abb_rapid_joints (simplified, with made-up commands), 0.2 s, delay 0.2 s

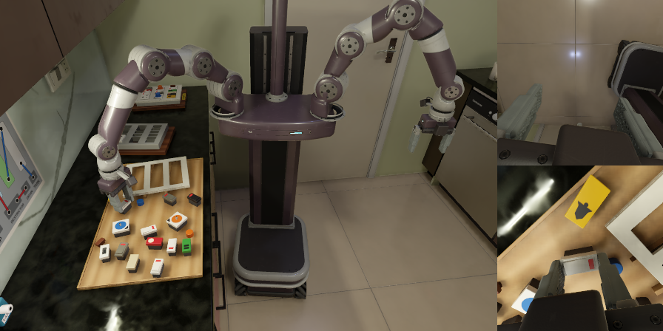R joints 42 46 18 78 0 38 67, 406 -501 45, 0 0 -100, -95 32 1, 45. L joints 70 16 25 104 0 35 -70, 181 525 137, 0 0 -100, 0 -100 0, 94. Torso joints 752. Base. Camera 1131 -27 770, -79 -6 -61, -6 100 -2
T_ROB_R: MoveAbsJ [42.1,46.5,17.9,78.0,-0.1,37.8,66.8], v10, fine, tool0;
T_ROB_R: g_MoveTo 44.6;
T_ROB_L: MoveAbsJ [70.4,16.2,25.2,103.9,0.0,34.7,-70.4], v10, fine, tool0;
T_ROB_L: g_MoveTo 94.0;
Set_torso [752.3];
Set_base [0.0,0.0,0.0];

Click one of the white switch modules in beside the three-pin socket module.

T_ROB_R: MoveAbsJ [42.0,45.4,17.6,78.4,-0.3,38.9,67.1], v50, fine, tool0;
T_ROB_R: g_MoveTo 34.2;
T_ROB_L: MoveAbsJ [70.5,16.2,25.2,103.9,0.0,34.7,-70.5], v10, fine, tool0;
Set_base [-0.1,0.1,0.0];
